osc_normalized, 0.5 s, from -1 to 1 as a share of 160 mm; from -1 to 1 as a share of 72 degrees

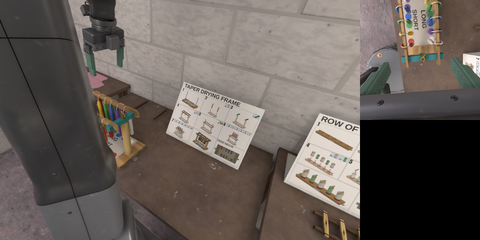R 379 349 425, 0 17 -99, 100 0 0, 97. Base. Camera 34 -148 649, 69 39 -61, 54 -84 8

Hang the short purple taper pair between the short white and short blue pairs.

[0.014, -0.042, 0.038, -0.012, 0.001, -0.002, -0.83, 0.000, 0.000, 0.000]
